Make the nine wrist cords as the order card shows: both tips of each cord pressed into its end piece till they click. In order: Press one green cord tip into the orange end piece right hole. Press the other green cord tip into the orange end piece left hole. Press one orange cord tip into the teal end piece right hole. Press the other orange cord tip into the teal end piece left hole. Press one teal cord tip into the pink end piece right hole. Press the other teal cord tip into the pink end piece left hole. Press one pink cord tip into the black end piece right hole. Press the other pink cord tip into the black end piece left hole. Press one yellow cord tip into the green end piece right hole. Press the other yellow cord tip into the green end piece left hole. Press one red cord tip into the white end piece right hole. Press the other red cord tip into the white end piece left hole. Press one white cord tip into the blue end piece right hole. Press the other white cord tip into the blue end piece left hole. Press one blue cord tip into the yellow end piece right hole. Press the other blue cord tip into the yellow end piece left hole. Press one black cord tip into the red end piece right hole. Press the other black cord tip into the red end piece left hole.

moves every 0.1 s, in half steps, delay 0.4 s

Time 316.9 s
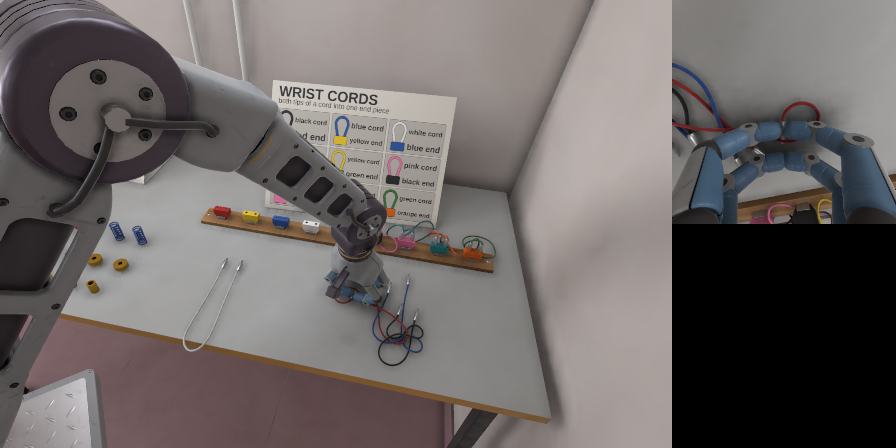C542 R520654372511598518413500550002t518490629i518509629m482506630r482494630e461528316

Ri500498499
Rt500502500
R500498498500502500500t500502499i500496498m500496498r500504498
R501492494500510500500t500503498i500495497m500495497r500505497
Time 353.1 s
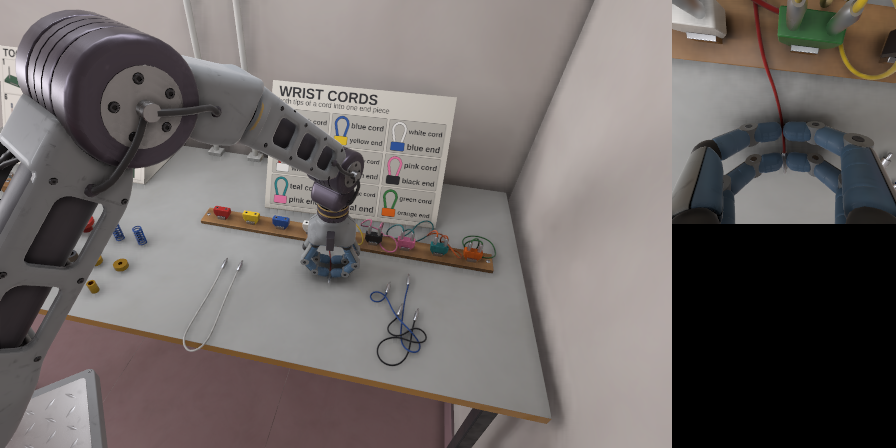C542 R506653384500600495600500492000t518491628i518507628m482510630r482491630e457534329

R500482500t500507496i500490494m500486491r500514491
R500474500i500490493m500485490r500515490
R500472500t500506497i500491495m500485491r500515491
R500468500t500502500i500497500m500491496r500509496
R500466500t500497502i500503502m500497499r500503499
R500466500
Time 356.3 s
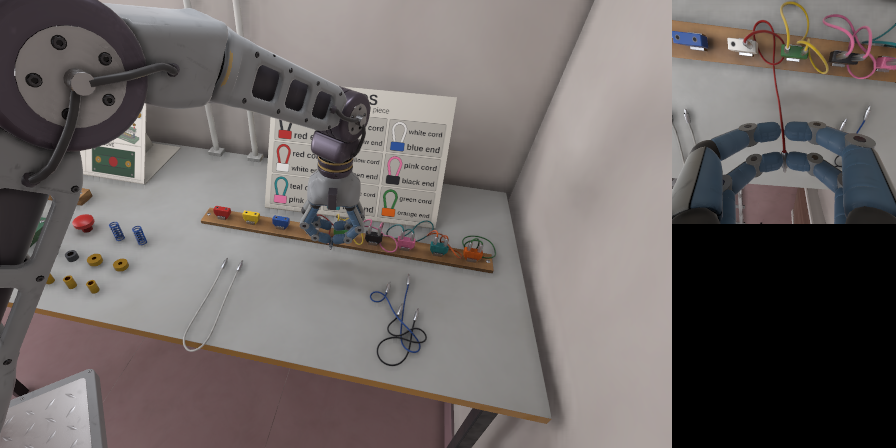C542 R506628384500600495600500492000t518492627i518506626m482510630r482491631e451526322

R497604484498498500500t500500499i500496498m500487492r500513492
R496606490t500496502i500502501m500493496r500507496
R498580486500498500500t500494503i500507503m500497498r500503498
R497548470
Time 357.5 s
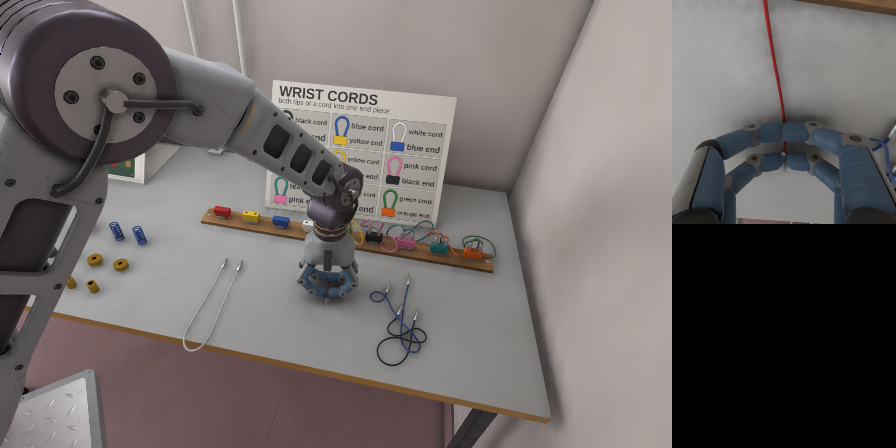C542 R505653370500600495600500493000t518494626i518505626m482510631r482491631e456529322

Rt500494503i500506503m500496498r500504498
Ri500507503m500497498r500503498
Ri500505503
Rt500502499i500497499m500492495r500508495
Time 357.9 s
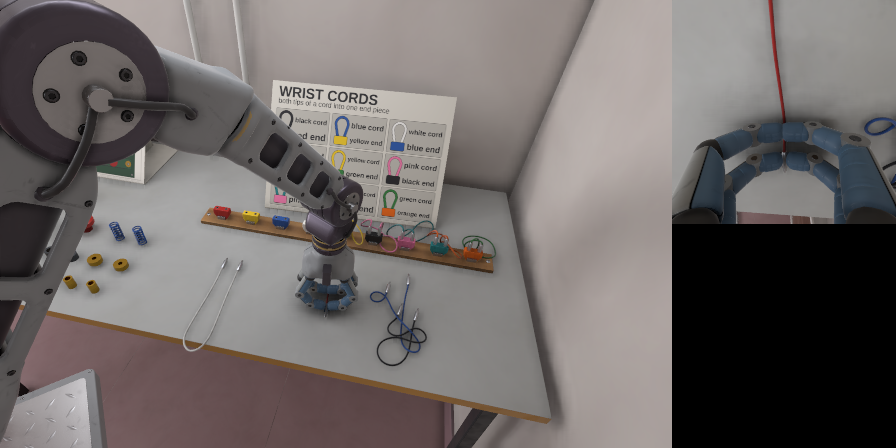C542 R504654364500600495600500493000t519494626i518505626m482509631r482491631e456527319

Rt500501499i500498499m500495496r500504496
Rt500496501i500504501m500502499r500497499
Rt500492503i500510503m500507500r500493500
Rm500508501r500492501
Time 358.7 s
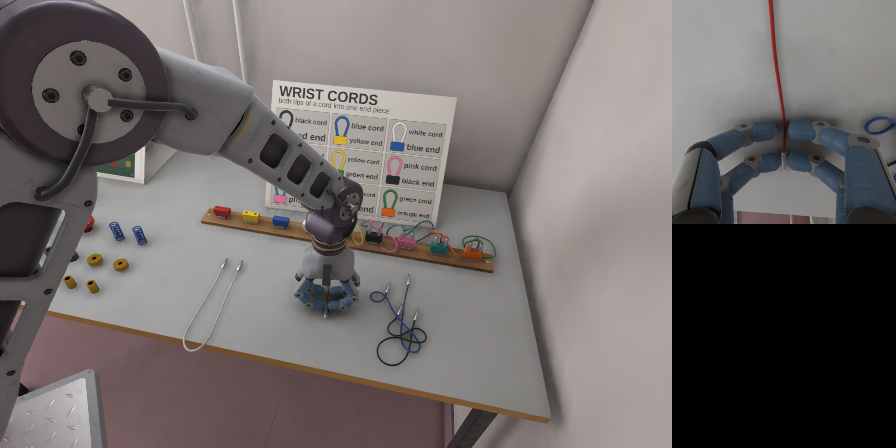C542 R504654365500600494600500493014t519484630i518514630m482513630r482487630e456527319

Rt500501500i500499500
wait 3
R500496500
R500494500
R500484500
R500476500
R500462500
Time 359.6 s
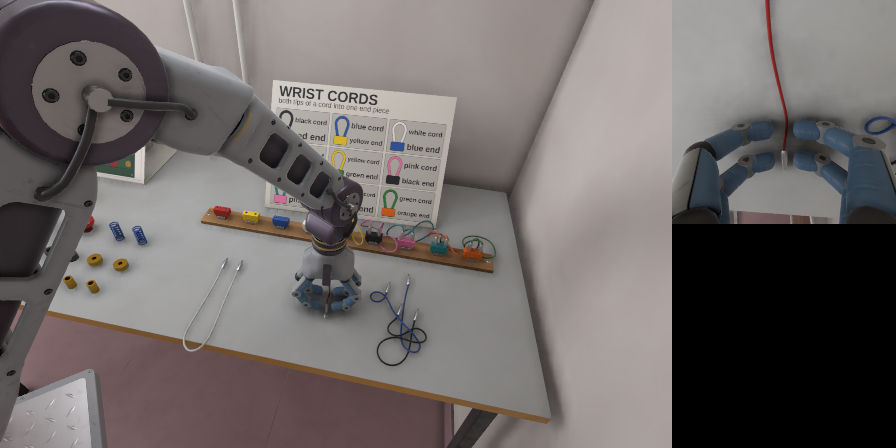C542 R504654365500600494600500493018t519483631i518517631m482517631r482483631e456527319

R500450498
R498414486502500500500
R497386472
R497386468
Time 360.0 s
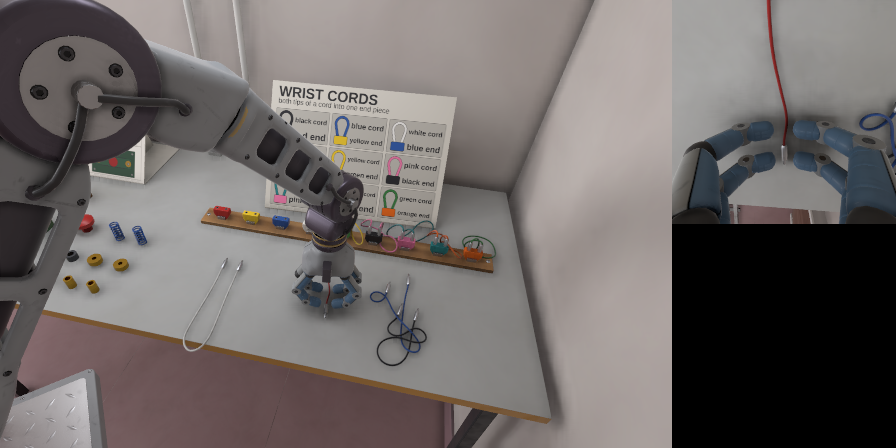C542 R504651365500600494600500493018t519483631i518517631m482517631r482483631e455525318

R498418478
R498456488
R499484496
hold
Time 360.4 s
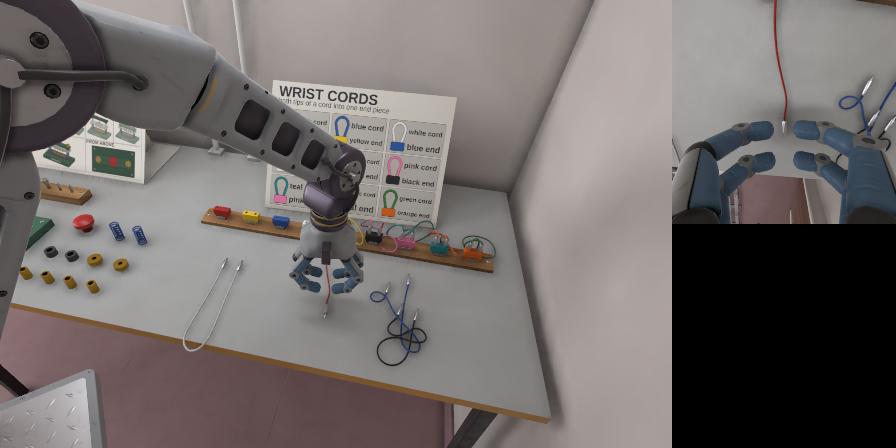C542 R504635362500600496600499493018t519483631i518517631m482517631r482483631e448519310

hold
hold
R501512504500502500500
R501530508502504498500
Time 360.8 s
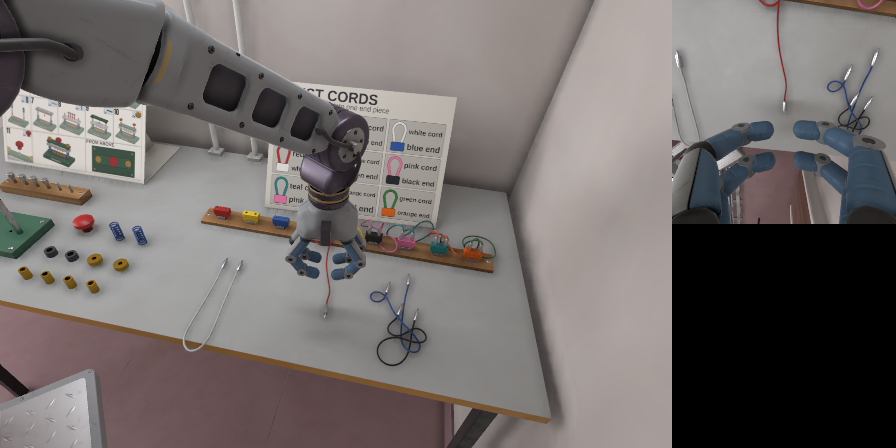C542 R504623359500600495600500493018t519483631i518517631m482517631r482483631e444515305

R502562514503506495500
R503586520505508495500
R503600520502508500500
R503596518498504502500
R502576510495502505500
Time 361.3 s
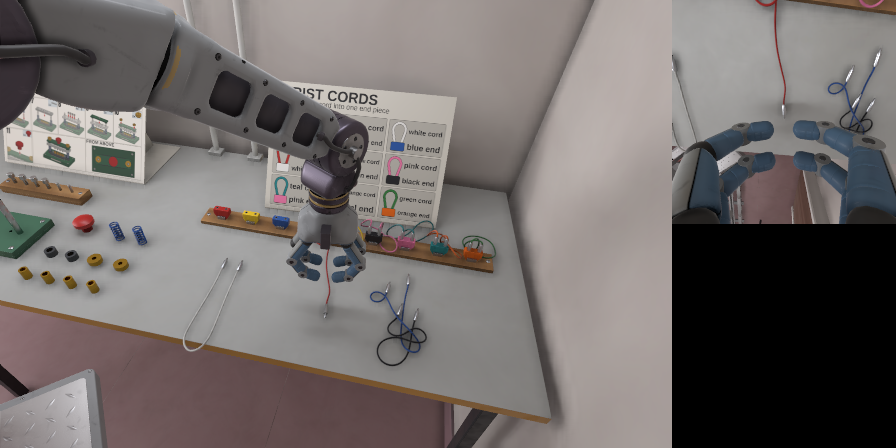C542 R504627360501600496600499492018t519483631i518517631m482517631r482483631e445515306

R501550504
R500532500498500502500
R500528500
R500524500
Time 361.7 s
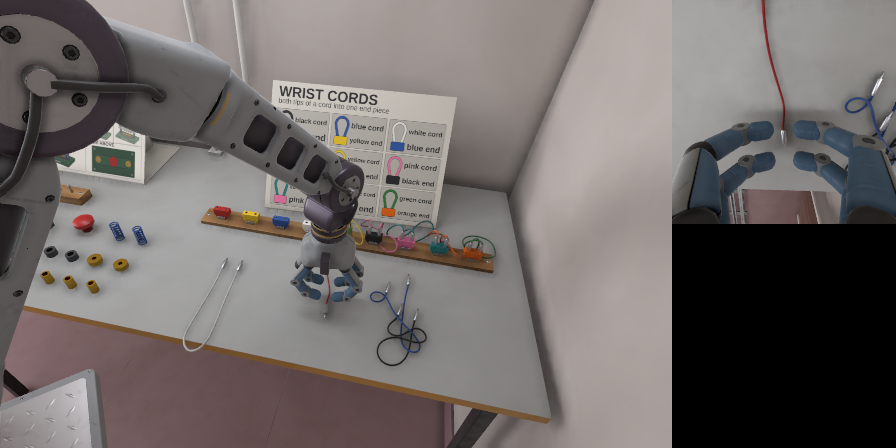C542 R505647364501600496599499488018t519483631i518517631m482517631r482483631e452522314

R500520500
R500512500
Ri500501501
hold
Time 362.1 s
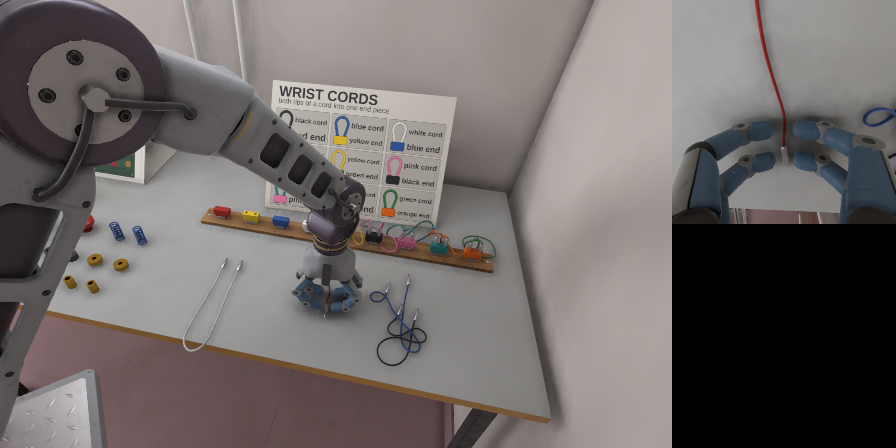C542 R505654364499600494599500487018t519483631i518517631m482517631r482483631e456526318

hold
Rt500502502i500498502m500496500r500504500
Rt500504502i500497502m500495500r500505500
Rt500504501m500495500r500505500
Rt500503501i500496501m500495500r500505500
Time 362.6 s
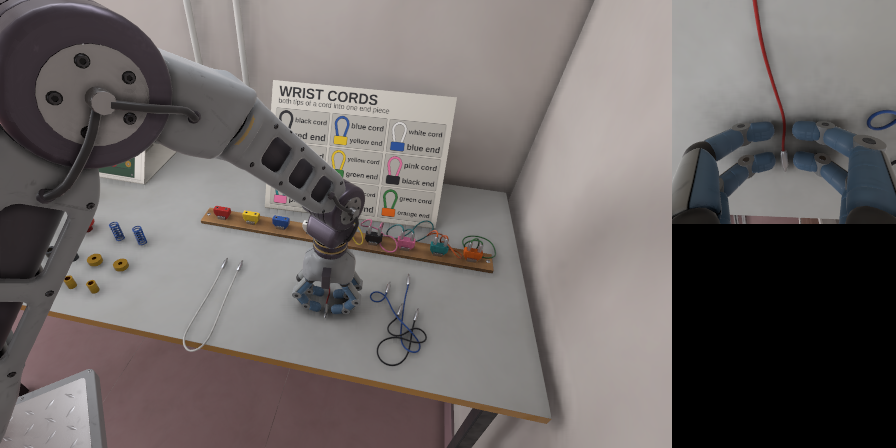C542 R505655364499600495599500487017t519483629i518516629m482517631r482483631e457527319

Rt500502501i500496501m500495500r500505500
Rt500502501m500495500r500505500
Rt500502501i500497501m500495499r500505499
Rt500503501i500496501m500500499r500500499
Rt500503501
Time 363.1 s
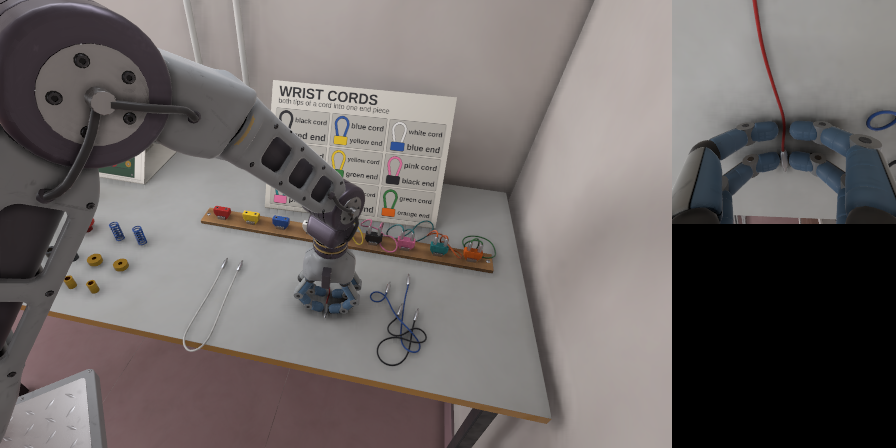C542 R505655364499600495599500487010t519488630i518513629m482512631r482488631e457527319

Rt500503501i500496501
Rt500503502
Rt500503501i500497501
Rt500498501i500501501
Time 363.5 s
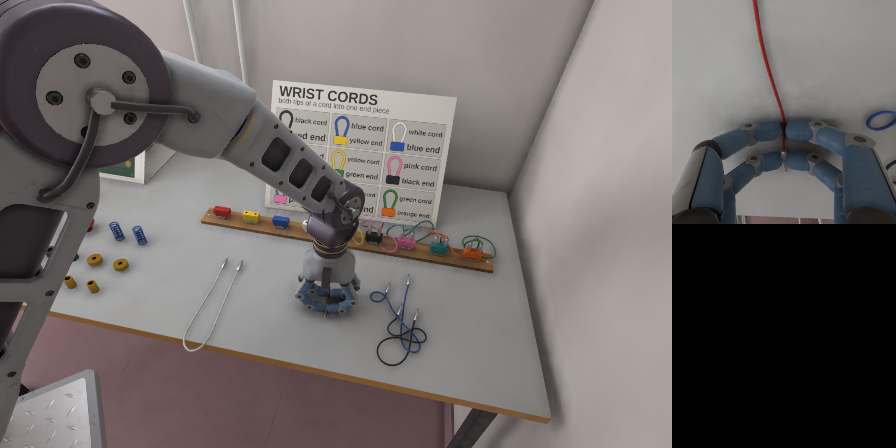C542 R505655364499600495599500487003t519490629i518509629m482509631r482490631e457527319

Rt500501499i500497499m500496498r500504498
Rt500502498i500494497m500493496r500507496
Rt500503499m500493497
R500504498t500502500i500496499m500495498r500505498
R500500498i500495499m500495498r500505498
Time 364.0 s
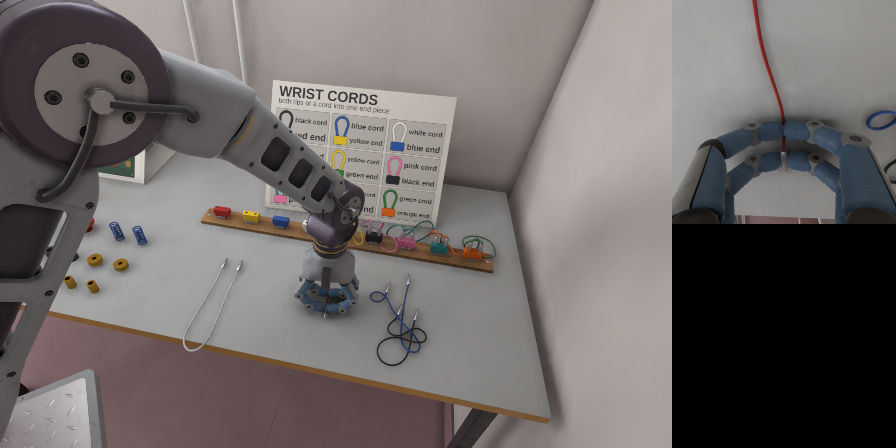C542 R505655364499600495599500487000t519493630i518507630m482510631r482489631e457527319

R500494498
R498490500t500503499i500495498m500494497r500506497
R500488500i500495497
Rt500504498
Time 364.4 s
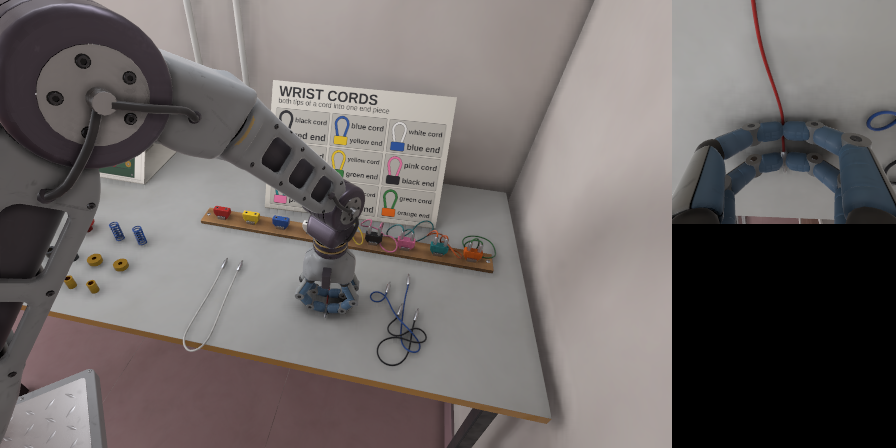C542 R505655364499600495599500487000t519493629i518507629m482509630r482491630e457527319

hold
hold
R500492500t500506497i500492495m500491495r500509495
R500482500t500508495i500488493m500488493r500513493
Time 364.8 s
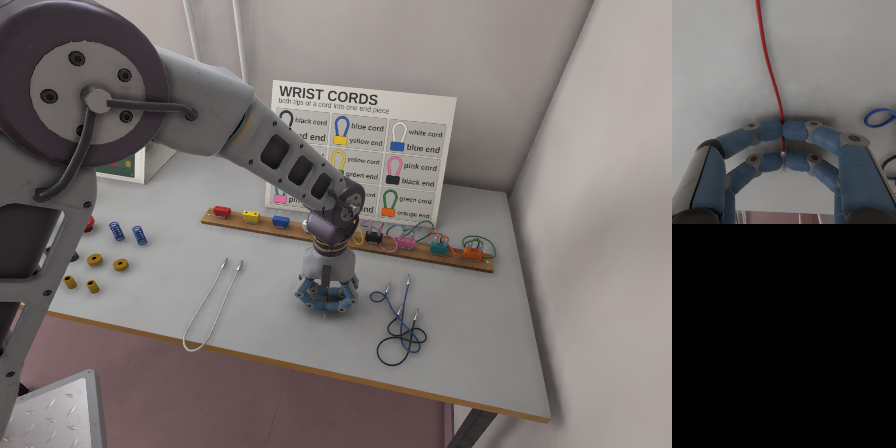C542 R505653364499600495599500487000t519492630i518506630m482509630r482491630e456526318

R500474500i500488492m500487492r500513492
R500472500t500509495i500487492m500486492r500514492
R500468502t500509494i500486491m500485491r500515491
R500466502t500510493i500485490r500516490
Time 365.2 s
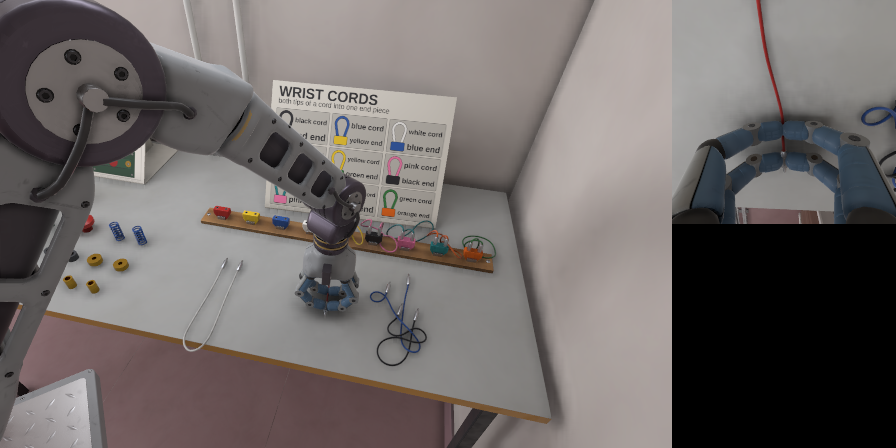C542 R505652364499600495599500487000t519493630i518506630m482509630r482491630e456526318

R500466500i500484490m500484490
R500466500t500511493i500483489m500483489r500518489
R500466500t500511492i500483488m500482488r500518488
R500466500t500512491i500482487r500519487
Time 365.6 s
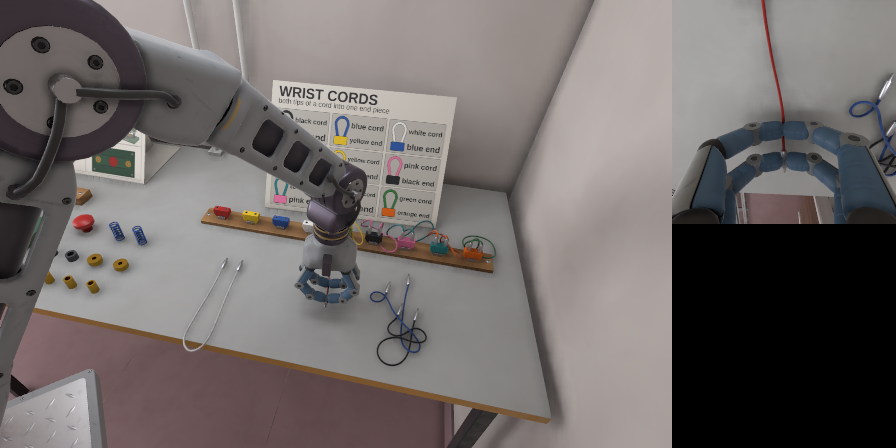C542 R505646364499600495599500487000t519493630i518506630m482509630r482491630e454524316

R500466500i500481487m500480487r500520487
R500468500t500513491i500481486r500520486
R500470500t500513490i500480485m500479485r500521485
R500472500t500514490i500479485m500478485r500522485
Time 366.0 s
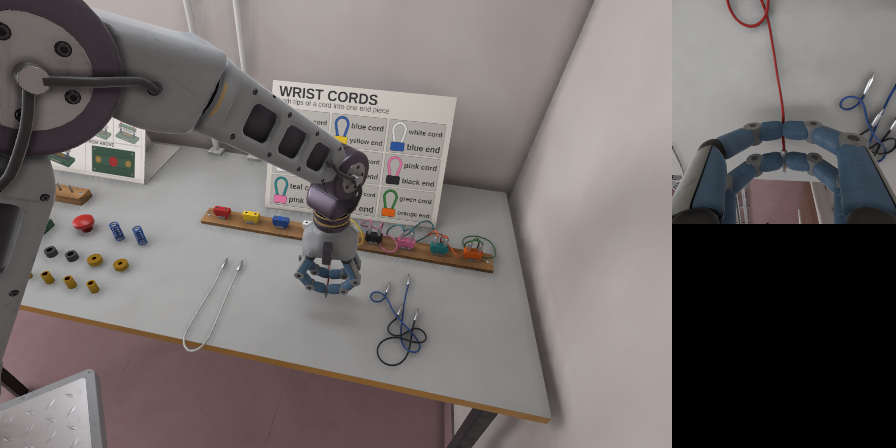C542 R505639364499600495599500487000t519493631i518506630m482509630r482491631e451521314

R500476500t500514489i500479484m500478484r500523483
R500480502t500515489i500478483m500477483
R500484502t500515488i500477482m500476482r500524482
R500488500t500516488r500525481
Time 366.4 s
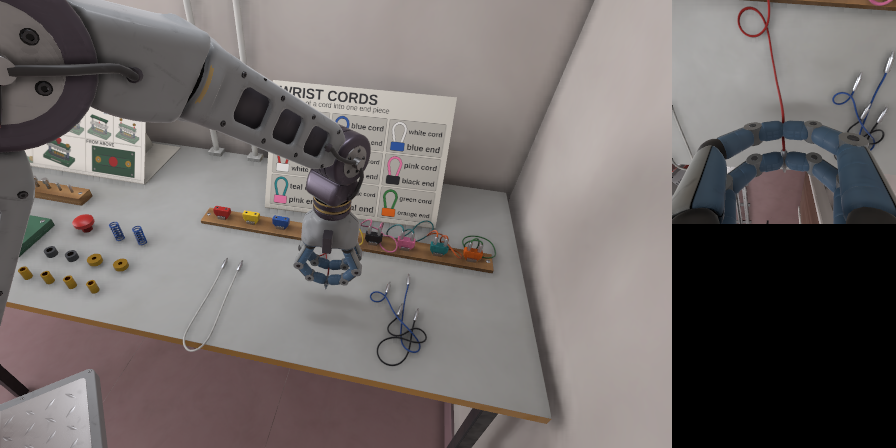C542 R505632364499600495599500487000t519494631i518506630m482509630r482491631e449519311

Rt500516487i500476481m500475481
Rt500517487i500476480r500526480
Ri500475480m500474480r500526479
Rt500517486i500475479m500473479r500527478
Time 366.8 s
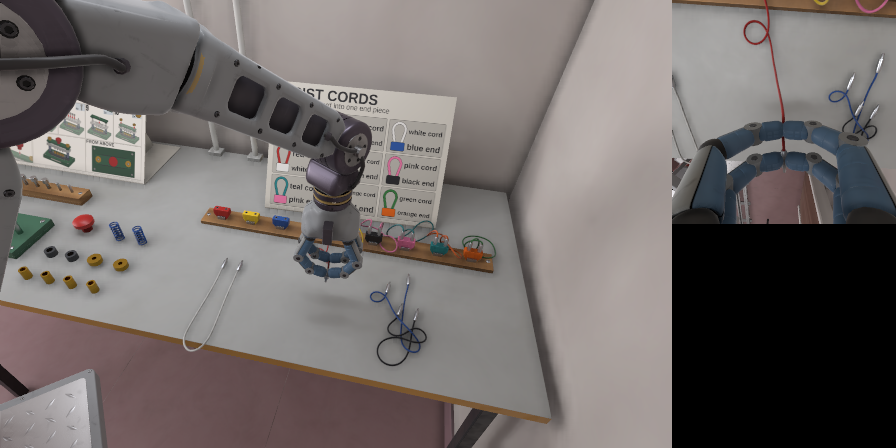C542 R505629364499600495599500487000t519494631i518506630m482508630r482491631e448518310

Rt500518485i500474478m500473478
Rt500510506i500502505r500528478
Rt500496509i500507506
Rt500495508i500507506
Rt500492504i500507505
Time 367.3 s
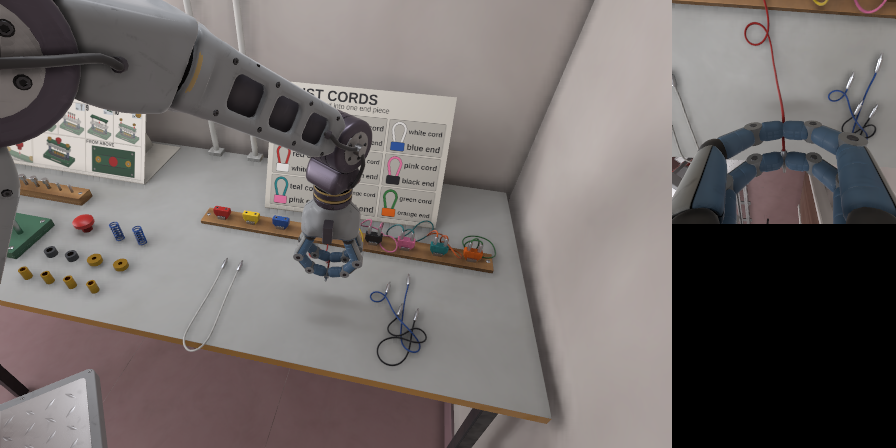C542 R505628364499600495599500487000t519494630i518506630m482508630r482491631e448518310

Ri500506505
Rt500498501i500505504
Ri500505504
hold
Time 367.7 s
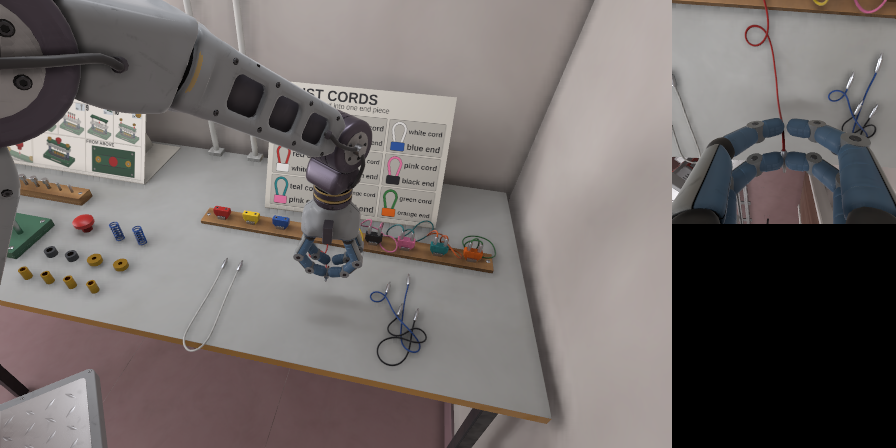C542 R505628364499600495599500487004t519492639i518512637m482508630r482491631e448518310

hold
hold
hold
hold
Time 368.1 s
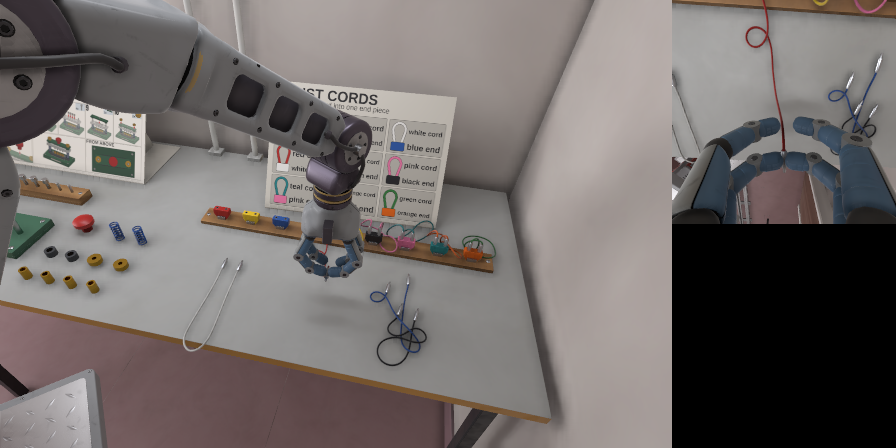C542 R505628364499600495599500487013t519489641i518519642m482508630r482491631e448518310

R500484500507504493500
R498466500518508485500
R493432509538514471500
R492414522554518462500
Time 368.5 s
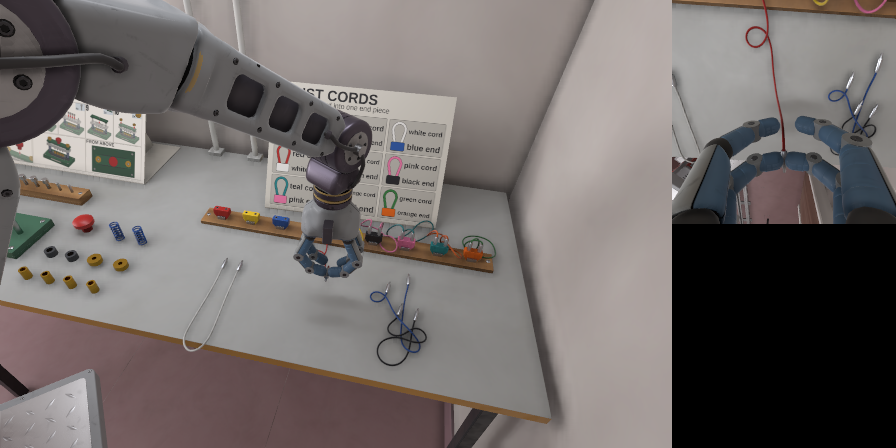C542 R505628364499600495599500487015t519489641i518520644m482508630r482491631e448518310

R487404543562518459500
R486416563563516463500
R483424580563516467500
R484430584564518471500
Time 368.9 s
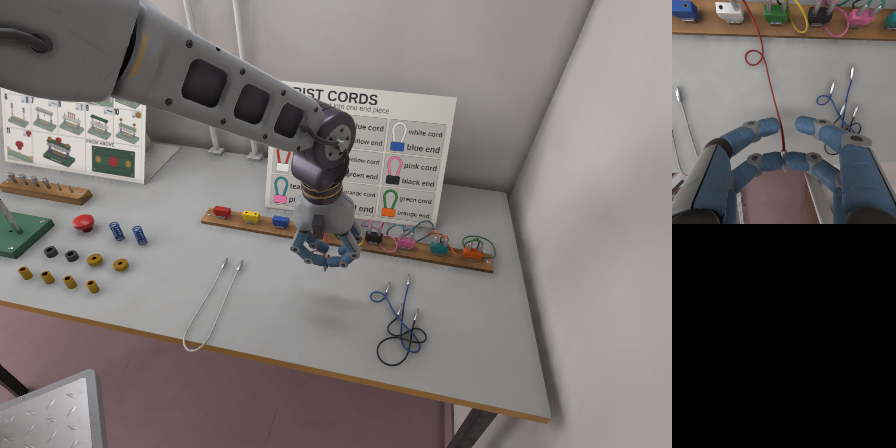C542 R504619366513598512597490480015t519489641i518520644m482508630r482491631e441513303

R483436588558508470500
R485438592551498467500
R486442596554500472500
R487448600560508482500
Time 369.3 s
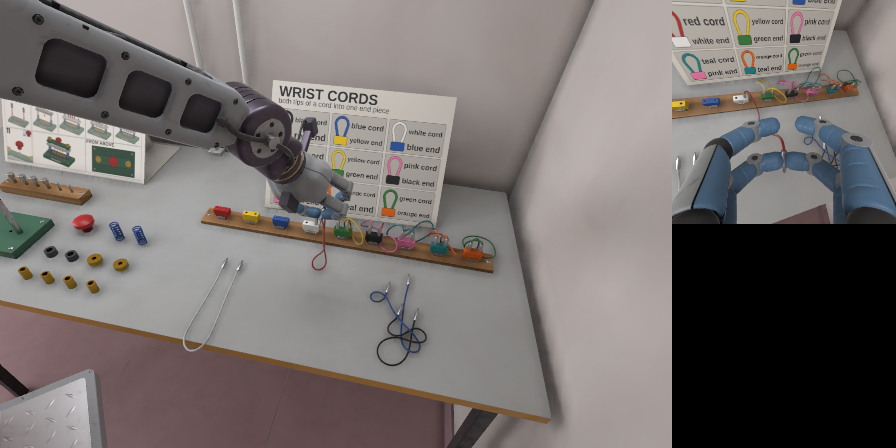C542 R502601380539578548590479461015t519489641i518520644m482508630r482491631e425506289

R492458607563510487500
R502472609558510486500
R507510602553508487500
R507550590545508488500
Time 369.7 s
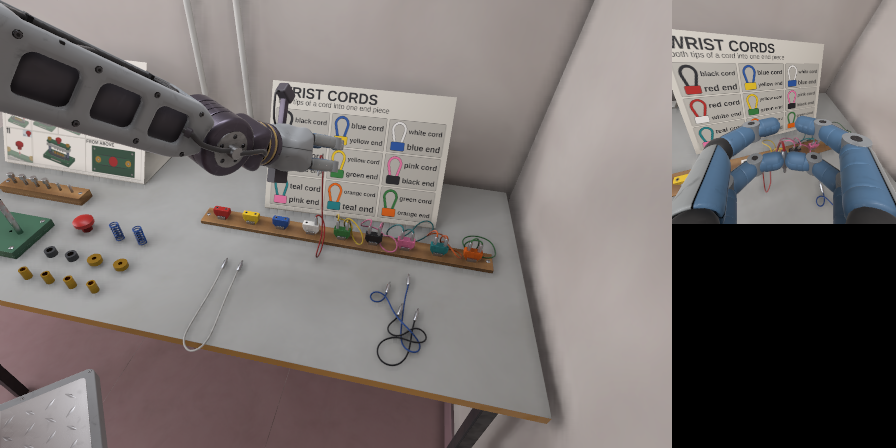C542 R500588398553546571584480450015t519489641i518520644m482508630r482492631e422505289

R500588561539510489500
R493610530533510490500
R487620504525510492500
R485622493517508493500
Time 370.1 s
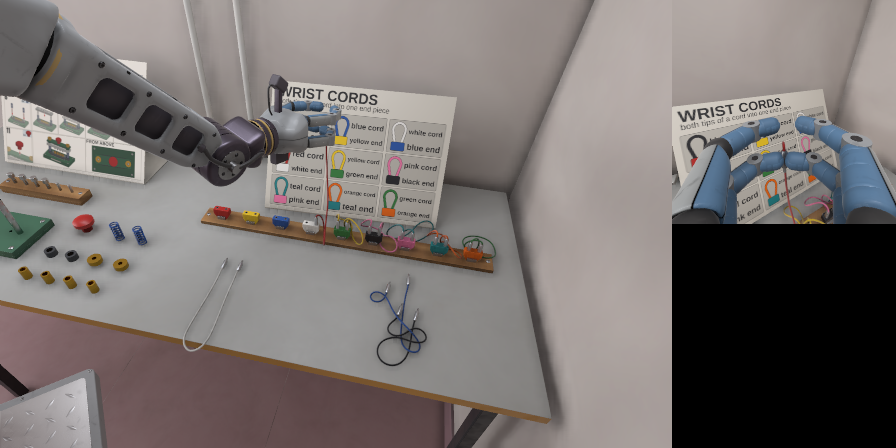C542 R501584419561513578579494439015t519489641i518520644m482508630r482492631e428510306

R478616479506504497500
R476608468496502501500
R477584459490502504500
R479564461487500506500
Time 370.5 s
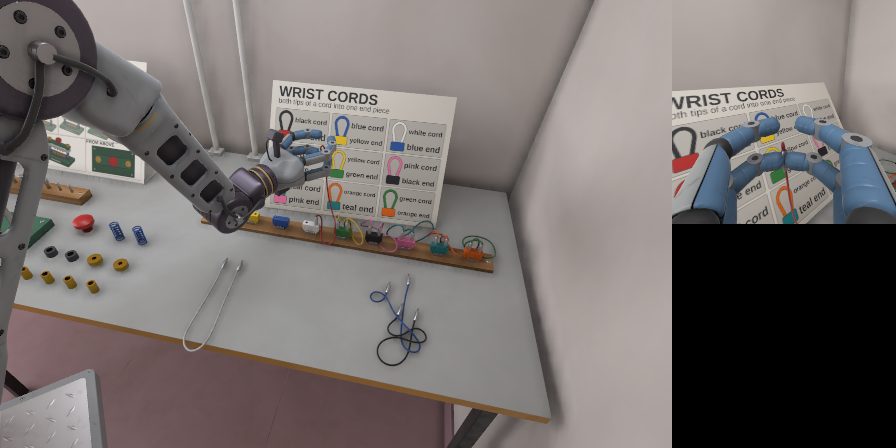C542 R499604424567493574575503433015t519489641i518520644m482508630r482492631e437525331

R485538470489500506500
R491524481492500503500
R496512490
hold
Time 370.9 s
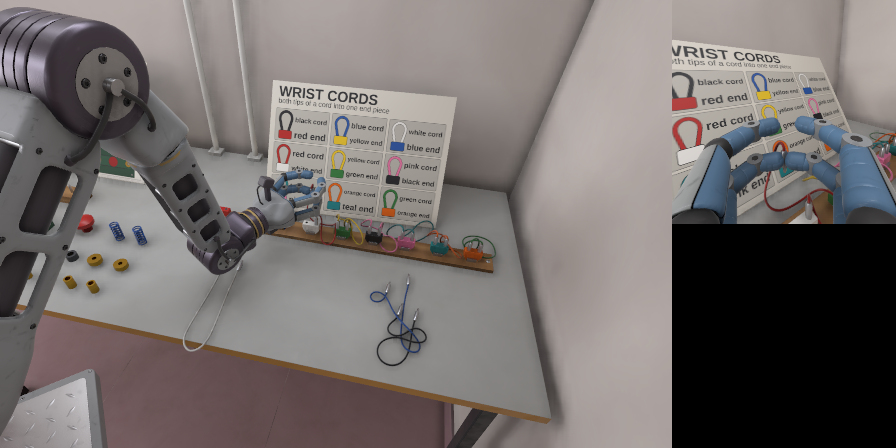C542 R495624417568496573573502432015t519489641i518520644m482508630r482492631e440537343

hold
hold
hold
hold
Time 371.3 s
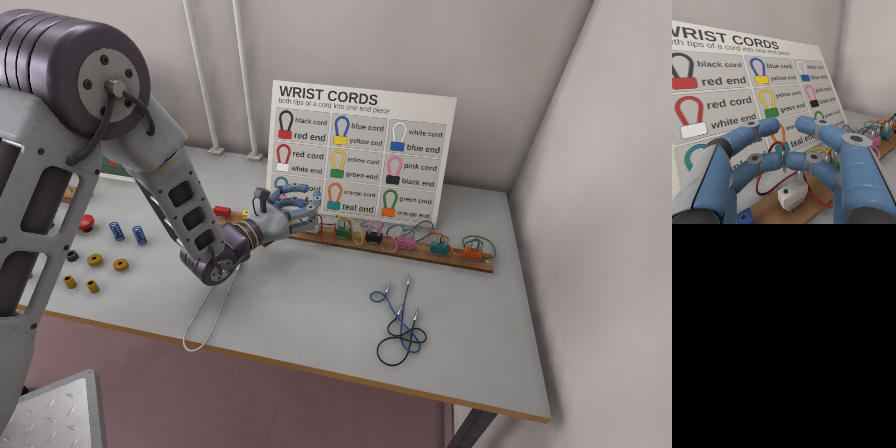C542 R493628414568500574574500432015t519489641i518520644m482509630r482492631e440537343

hold
R498512498
R495524497
R497530496
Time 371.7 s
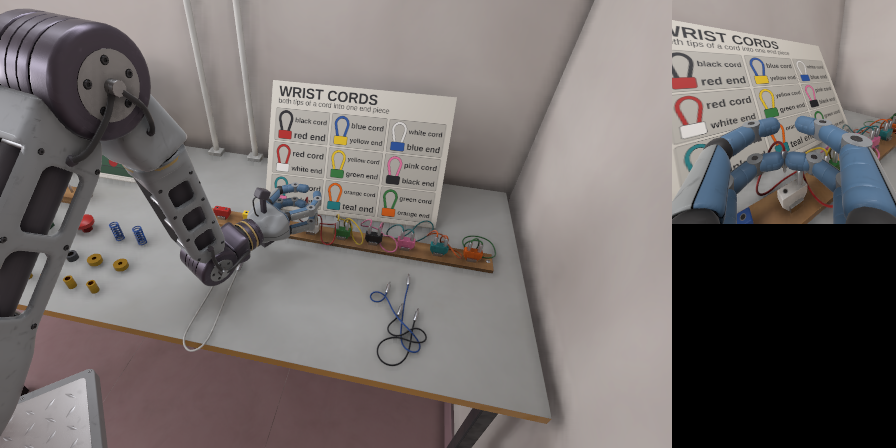C542 R493628414568500574574500432015t519489641i518520644m482509631r482492631e440537343

R500522498
R500518498
R500516500
R500516500
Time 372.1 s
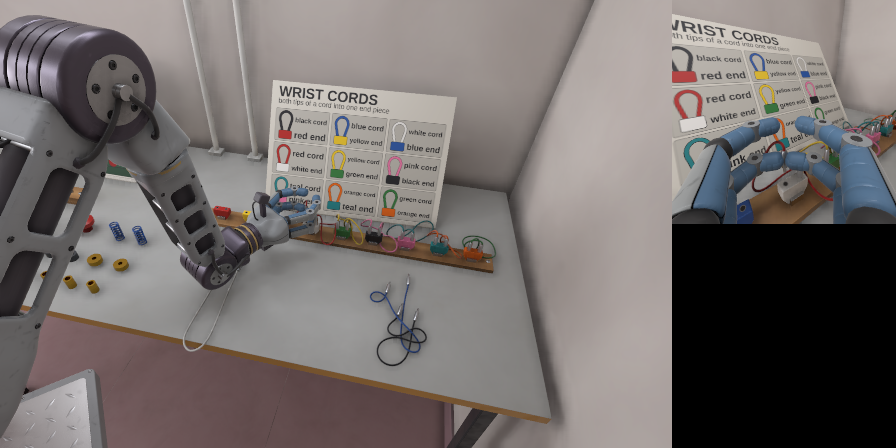C542 R492631413568500574574500432015t519489641i518520644m482509631r482492631e441539345

R500514500
hold
hold
R500506500
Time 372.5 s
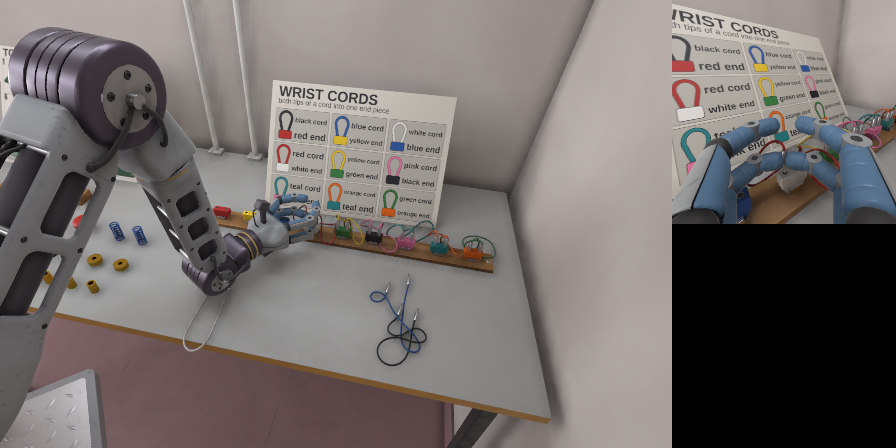C542 R493635413568500574574500432015t519489641i518520644m482509631r482492631e442542347

hold
hold
R500512500
R500516500
R500518498
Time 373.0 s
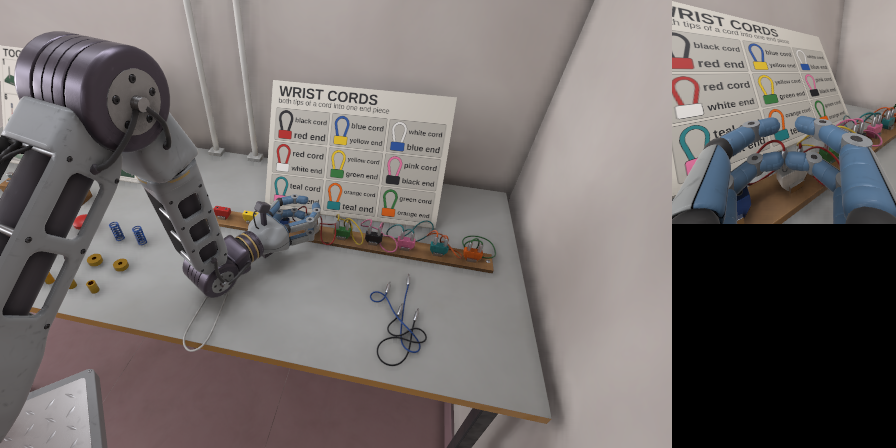C542 R493636413568500574574500432015t519489641i518520644m482509631r482492631e442544348

R500518498
R500514500
hold
hold
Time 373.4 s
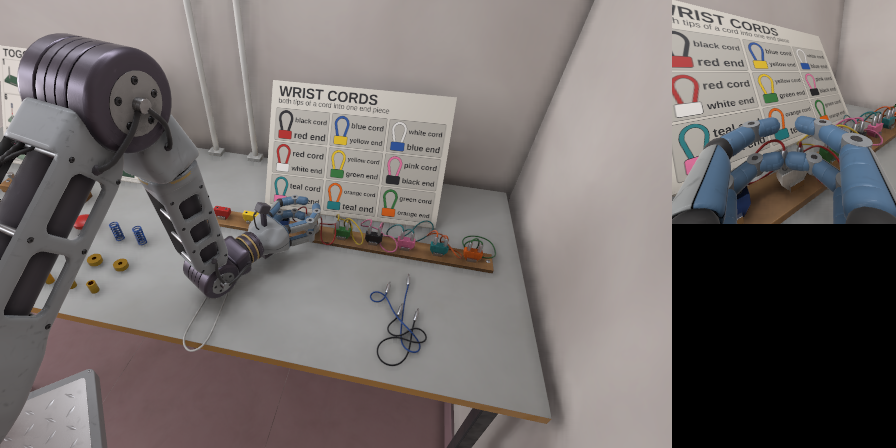C542 R493636413568500574574500432015t519489641i518520644m482509631r482492631e443544349

R500506500i500502502m500484491r500516491
R500500500i500501500m500499500r500501500
Rt500499500i500500501m500500501r500500501
R500500500m500501500r500499500
R500500500t500498500i500501502
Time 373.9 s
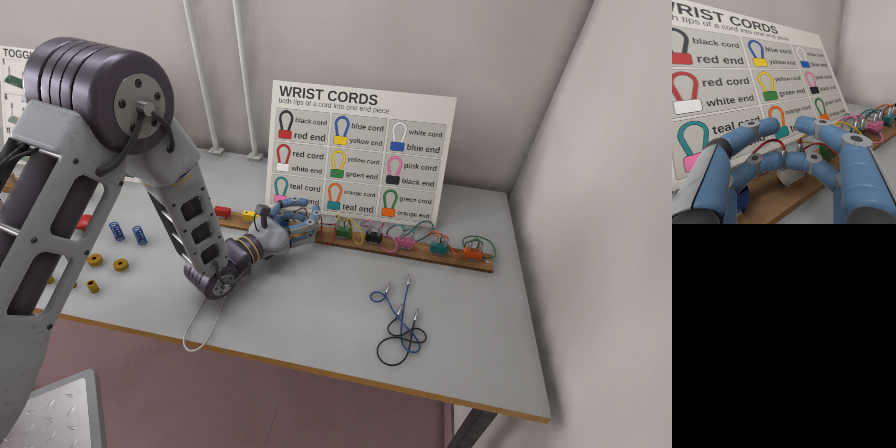C542 R493638413568500574574500432015t519489641i518520644m482509631r482492631e443545349

Rt500498499i500503501m500502499r500499499
R498498498t500495498i500507502m500506499r500494499
R495498497t500496495i500517502m500509499r500490499
R488494488t500496493i500520501m500506500r500492499
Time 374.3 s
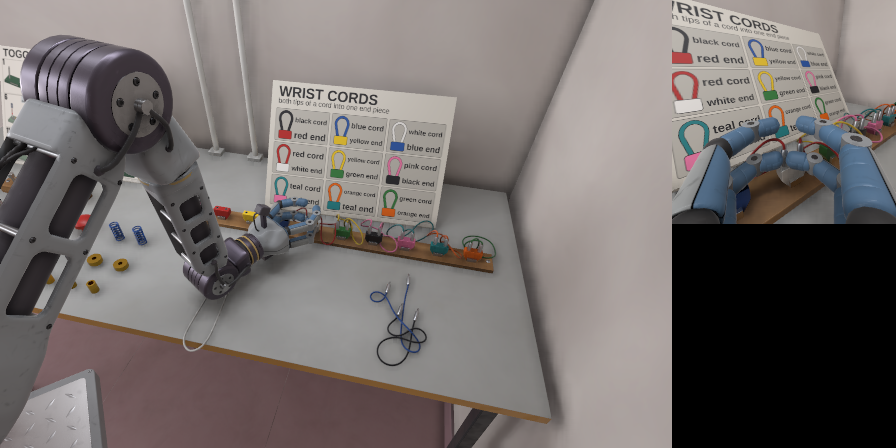C542 R492638413568501574574500432017t519488641i518521645m482510632r482490632e443545349

R480492479t500497493i500517500r500496500
R475484472t500499495i500511499
R477476473r500501500
R482470481i500502500
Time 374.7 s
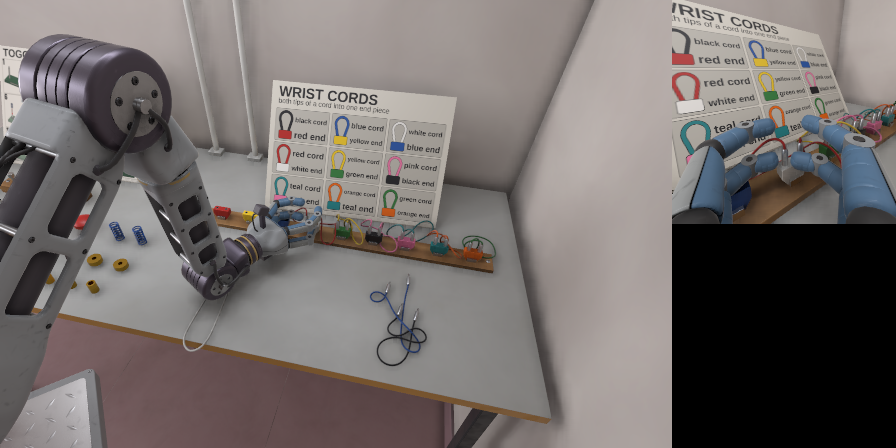C542 R492637412568500574574500432031t519483637i518531647m482516630r482484631e442545349

R488472488
R495482495i500499500
Ri500498498
R500500500i500497497
